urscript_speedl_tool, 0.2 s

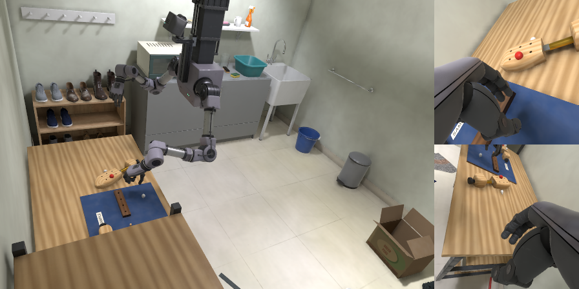R -491 978 1842, 0 100 0, -2 0 -100, 46, tips 15 16 124, 23 78 125, 5 78 125, -11 41 66, -27 38 60. L -247 1103 1230, 0 100 0, 100 0 -10, 38, tips 15 -21 124, 23 -73 126, 5 -73 126, -11 -40 66, -27 -38 59. Base. Camera 1200, 10 54 84, 98 -18 0

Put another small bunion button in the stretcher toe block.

speedl(in_tool([0.000, 0.000, 0.000, 0.00, 0.00, 0.00]), a=5) # right
rq_move(132) # right
set_thumb([0.000, 0.000, 0.000]) # right
set_index([0.000, 0.000, 0.000]) # right
set_middle([0.000, 0.000, 0.000]) # right
set_ring([0.000, 0.000, 0.000]) # right
set_little([0.000, 0.000, 0.000]) # right
speedl(in_tool([-0.075, 0.190, 0.054, 0.00, 0.04, -0.26]), a=5) # left
rq_move(154) # left
set_thumb([0.000, 0.000, 0.000]) # left
set_index([0.000, 0.000, 0.000]) # left
set_middle([0.000, 0.000, 0.000]) # left
set_ring([0.000, 0.000, 0.000]) # left
set_little([0.000, 0.000, 0.000]) # left
set_base([0.000, 0.000, 0.00])
